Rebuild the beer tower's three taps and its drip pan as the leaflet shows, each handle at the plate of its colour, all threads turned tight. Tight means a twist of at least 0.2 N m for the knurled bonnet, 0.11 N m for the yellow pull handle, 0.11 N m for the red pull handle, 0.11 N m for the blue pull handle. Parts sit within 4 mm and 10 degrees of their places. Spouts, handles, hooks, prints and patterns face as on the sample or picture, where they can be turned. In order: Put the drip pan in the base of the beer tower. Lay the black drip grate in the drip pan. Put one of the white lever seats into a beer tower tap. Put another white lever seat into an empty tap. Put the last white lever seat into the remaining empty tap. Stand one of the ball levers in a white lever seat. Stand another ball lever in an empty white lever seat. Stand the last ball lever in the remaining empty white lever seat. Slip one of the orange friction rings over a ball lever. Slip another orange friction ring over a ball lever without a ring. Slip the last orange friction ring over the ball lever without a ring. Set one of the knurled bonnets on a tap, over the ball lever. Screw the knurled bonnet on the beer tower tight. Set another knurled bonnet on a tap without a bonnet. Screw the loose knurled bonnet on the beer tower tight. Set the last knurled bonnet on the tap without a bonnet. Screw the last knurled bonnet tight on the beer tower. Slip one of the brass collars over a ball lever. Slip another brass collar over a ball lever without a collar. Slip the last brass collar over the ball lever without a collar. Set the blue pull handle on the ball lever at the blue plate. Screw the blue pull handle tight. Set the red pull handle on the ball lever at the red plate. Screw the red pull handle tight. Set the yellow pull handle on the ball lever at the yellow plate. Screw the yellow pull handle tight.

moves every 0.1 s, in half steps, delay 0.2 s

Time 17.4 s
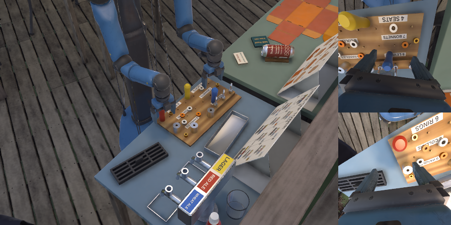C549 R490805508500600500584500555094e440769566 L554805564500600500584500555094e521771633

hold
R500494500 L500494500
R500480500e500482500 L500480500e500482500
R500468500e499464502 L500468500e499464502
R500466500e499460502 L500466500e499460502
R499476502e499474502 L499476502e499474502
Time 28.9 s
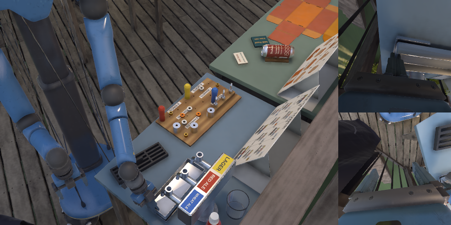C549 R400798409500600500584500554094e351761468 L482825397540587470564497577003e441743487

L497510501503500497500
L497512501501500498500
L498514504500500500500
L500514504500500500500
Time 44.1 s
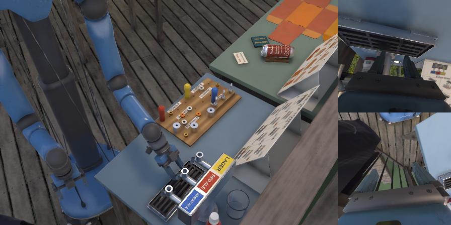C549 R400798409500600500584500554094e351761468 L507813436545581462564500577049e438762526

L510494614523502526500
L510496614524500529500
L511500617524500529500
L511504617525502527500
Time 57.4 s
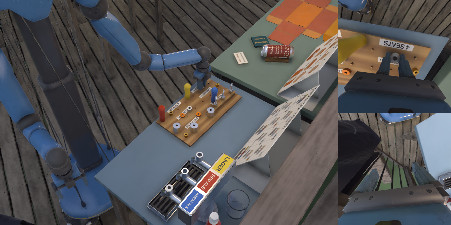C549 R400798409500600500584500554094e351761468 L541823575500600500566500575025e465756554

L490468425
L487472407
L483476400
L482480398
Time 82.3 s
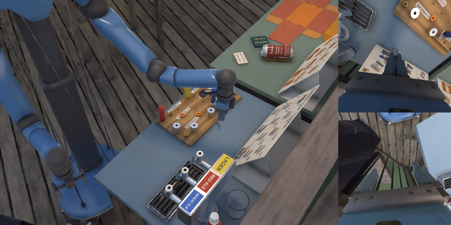C549 R400798409500600500584500554094e351761468 L554774476501600500531500595008e485737514

L466470399
L463472402
L460472403
L456472403500498500500
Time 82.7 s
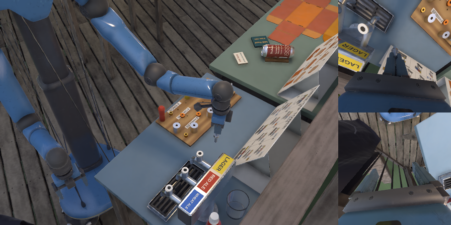C549 R400798409500600500584500554094e351761468 L547768453501600500531500595008e485730502

L452474406
L444476409
L438476413
L432476417499498502500
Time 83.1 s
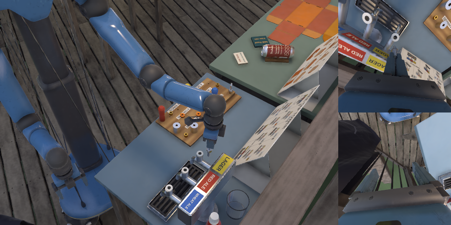C549 R400798409500600500584500554094e351761468 L538763434501600501530499596008e482721489

L428478422
L420482429
L416484434
L413484439
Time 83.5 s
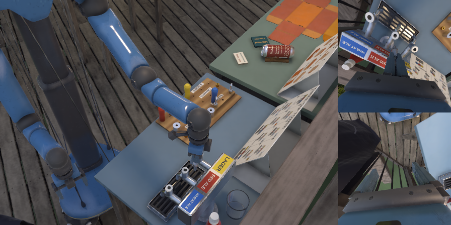C549 R400798409500600500584500554094e351761468 L521757414500600501529500596008e476713478

L414486446
L428492461
L450496475
L474498489
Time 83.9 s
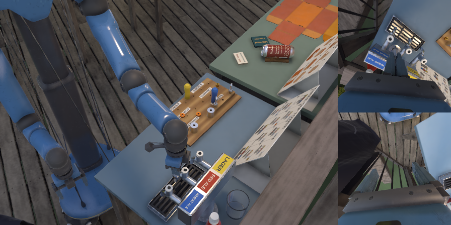C549 R400798409500600500584500554094e351761468 L502755401500600500529500596008e467710471

hold
hold
hold
L503512499500490500500
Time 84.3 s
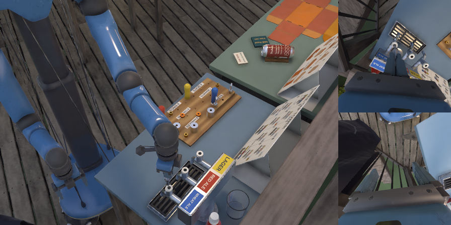C549 R400798409500600500584500554094e351761468 L497754399500600500529500596008e463710469

L503522499500482500500
L502522501
L502518501498496499500
L502516501
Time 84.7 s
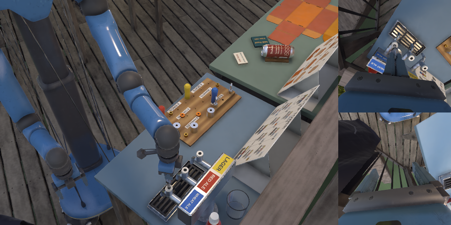C549 R400798409500600500584500554094e351761468 L498757398500600500522500598008e463710469

L499516502
L499520502
L497524501
L500526500
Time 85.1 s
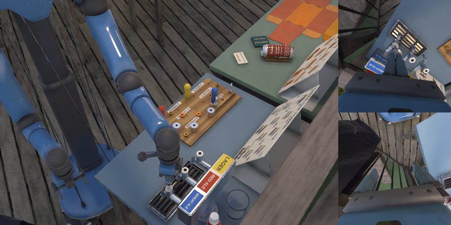C549 R400798409500600500584500554094e351761468 L498762399500600500520500598008e463712470

L500526500
L500520500
L500512500
hold
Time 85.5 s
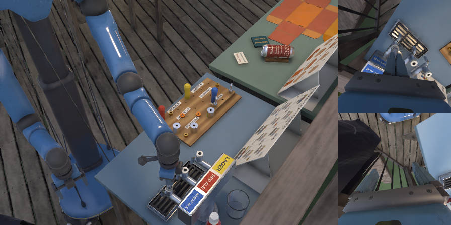C549 R400798409500600500584500554094e351761468 L498767398500600500520500598008e463713470

L500500500
hold
hold
L500498500500500500515
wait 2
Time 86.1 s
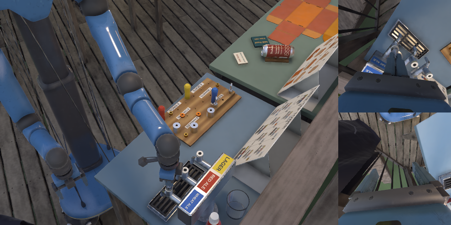C549 R400798409500600500584500554094e351761468 L498769398500600500520500598008e463713470

hold
hold
hold
L500498500
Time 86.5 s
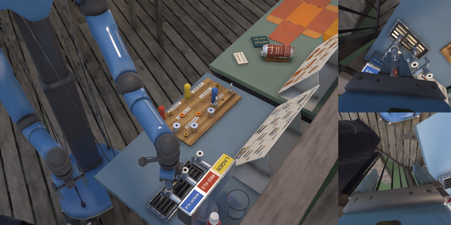C549 R400798409500600500584500554094e351761468 L498768398500600500520500598023e463713470

L500486500
L499470502
L500458504
L505458509501500498500
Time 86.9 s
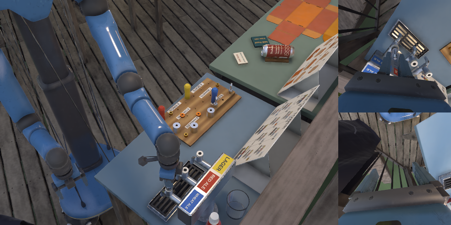C549 R400798409500600500584500554094e351761468 L498766398500600500520500598023e463713470

L518470523
L530488540501500498500
L545506562499500497500
L556518576500500496500
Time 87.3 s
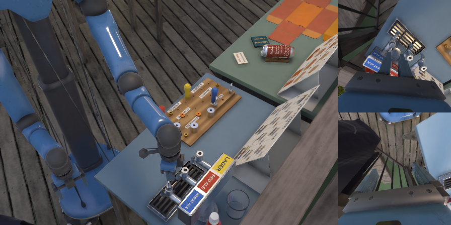C549 R400798409500600500584500554094e351761468 L500759401501600500520500598023e464714471

L563526585500500496500
L560528586498500495500
L557528587499500493500
L556528586501500494500
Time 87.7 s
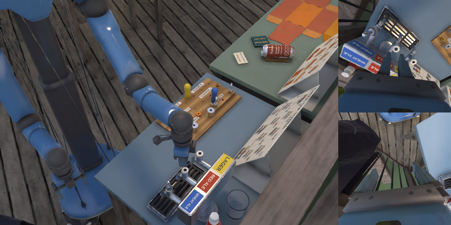C549 R400798409500600500584500554094e351761468 L511762416504600499520500598023e467726481

L553528587501500494500
L553528587499500493500
L552528589500500491500
L549526592500502491500
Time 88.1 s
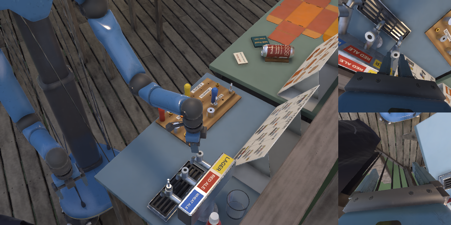C549 R400798409500600500584500554094e351761468 L525769438509600498521500598023e470736494

L545524595498502490500
L545522595498500490500
L543522596498500490500
L541522595500500491500
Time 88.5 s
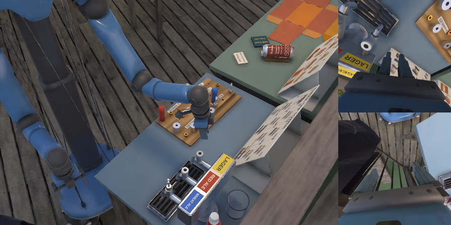C549 R400798409500600500584500554094e351761468 L535774456515599496521500598023e470745507

L541522595500498491500
L540520597499498488500
L540520597499500488500
L540520597498500490500
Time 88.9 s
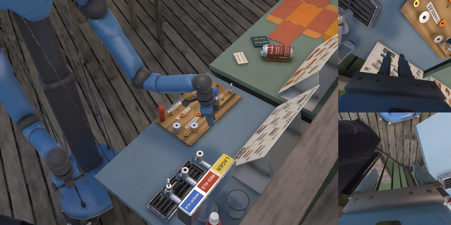C549 R400798409500600500584500554094e351761468 L545780479523597495521500598023e468751519

L540520597498500490500
L538520596500500491500
L538520596499498493500
L540520597499498493500
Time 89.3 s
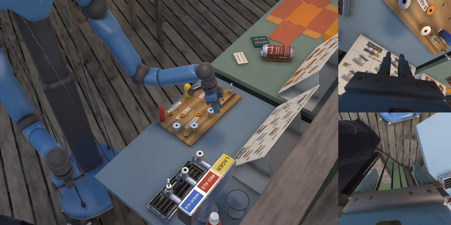C549 R400798409500600500584500554094e351761468 L554785501530595493521500598023e465755529

L540522597499500493500
L541524595499500493500
L541524595499500493500
L543522596499500493500
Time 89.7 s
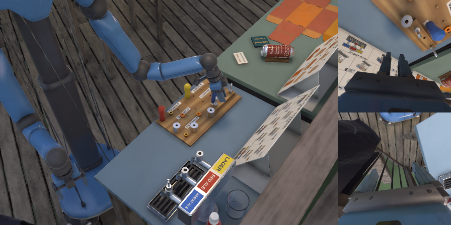C549 R400798409500600500584500554094e351761468 L563789522535593492521500598023e466756537

L543522594
L542522593500500496500
L540524592
L538524587
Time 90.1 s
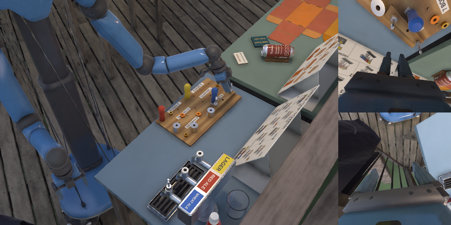C549 R400798409500600500584500554094e351761468 L571794541538592491521501598023e470754545

L531518569501498498500
L521512547
L511506525
hold
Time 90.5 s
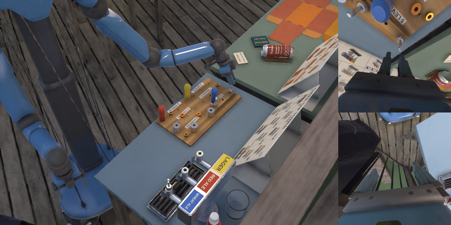C549 R400798409500600500584500554094e351761468 L580800560540591491520500598023e477749552

hold
hold
hold
hold
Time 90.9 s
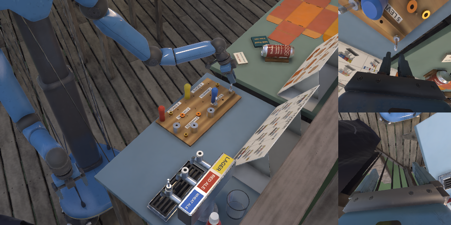C549 R400798409500600500584500554094e351761468 L581800562540591492520500598023e479748553

L500528500
L500552500
L500546500
L500526500
L500512500
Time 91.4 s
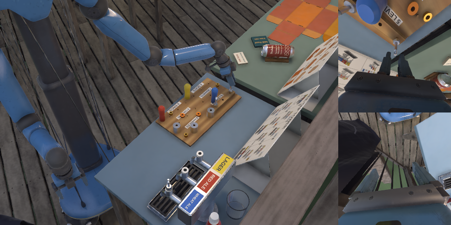C549 R400798409500600500584500554094e351761468 L581806562540591492520500598023e479748553

hold
hold
L499498502500500500484
hold
L500500500
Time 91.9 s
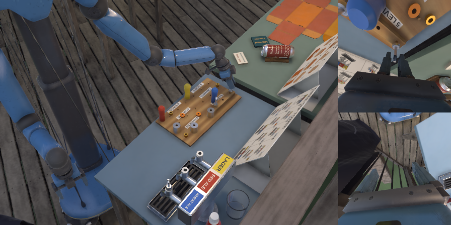C549 R400798409500600500584500554094e351761468 L581810562540591492520500598023e479748553

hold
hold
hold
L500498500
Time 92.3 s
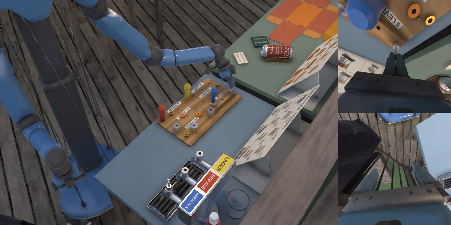C549 R400798409500600500584500554094e351761468 L581810562540591492520500598008e479748553

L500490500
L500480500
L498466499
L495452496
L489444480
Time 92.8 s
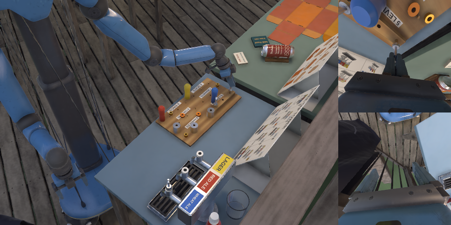C549 R400798409500600500584500554094e351761468 L581808562540591492520500598008e479748553

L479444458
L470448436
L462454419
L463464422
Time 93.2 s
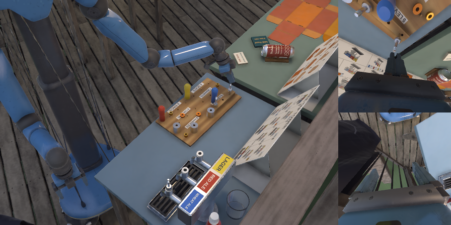C549 R400798409500600500584500554094e351761468 L578795556540591492520500598003e476750551

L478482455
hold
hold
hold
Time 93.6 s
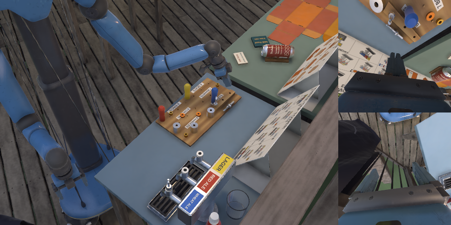C549 R400798409500600500584500554094e351761468 L571789543540591492520500598003e470754545

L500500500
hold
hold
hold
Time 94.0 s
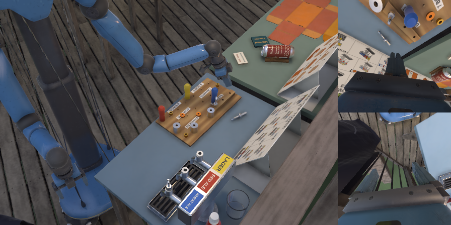C549 R401798409500600500584500554094e351761468 L572789543540591492520500598003e470754545

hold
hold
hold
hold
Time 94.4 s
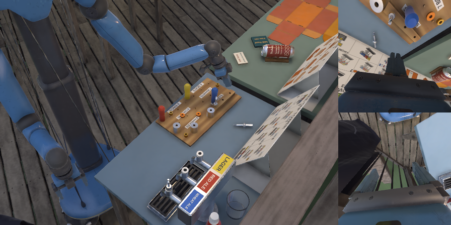C549 R400798409500600500584500554094e351761468 L572789543540591492520500598003e470754545

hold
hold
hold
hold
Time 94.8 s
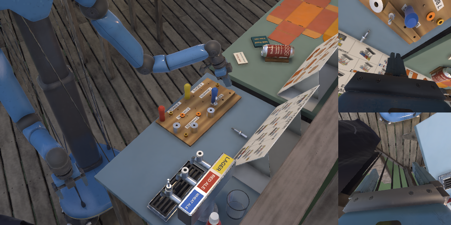C549 R400798409500600500584500554094e351761468 L572789543540591492520500598003e470754545

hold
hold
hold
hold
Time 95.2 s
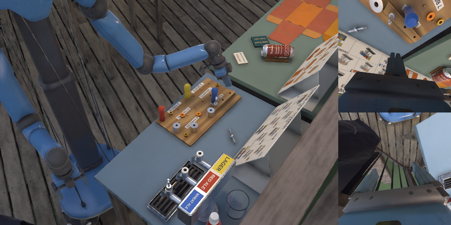C549 R400798409500600500584500554094e351761468 L572789543540591492520500598003e470754545

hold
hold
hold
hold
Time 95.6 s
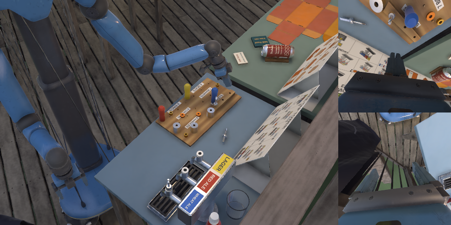C549 R400798409500600500584500554094e351761468 L572789543540591492520500598003e470754545

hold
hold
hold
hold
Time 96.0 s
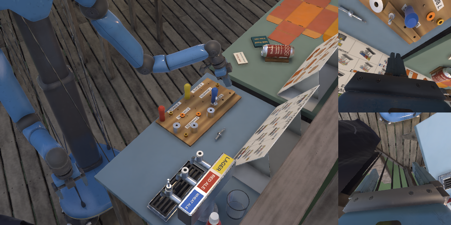C549 R400798409500600500584500554094e351761468 L572789543540591492520500598003e470754545

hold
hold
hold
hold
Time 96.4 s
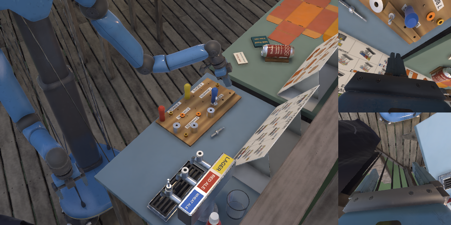C549 R400798409500600500584500554094e351761468 L572789543540591492520500598003e470754545

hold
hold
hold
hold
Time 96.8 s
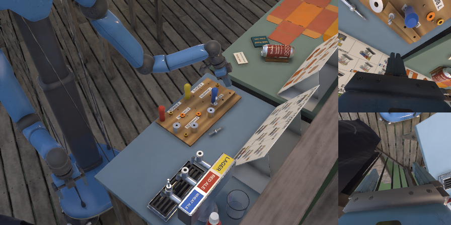C549 R400798409500600500584500554094e351761468 L572789543540591492520500598003e470754545

R500504500 L500504500
R500518500e500518500 L500516500e500518500
R500534500e500536500 L500534500e500536500
R500544500e500544500 L500546500e498544499
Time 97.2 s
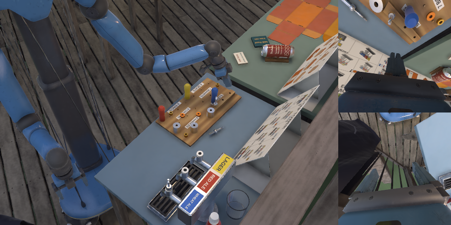C549 R400799409500600500584500554094e351761468 L572790543540591492520500598003e470754545

R500548500e499542502 L500548500e498542499
R500546500e499542502 L500546500e498542499
R500536500e500542500 L499536502e500542500
R500520500e502534496 L497520501e502534501
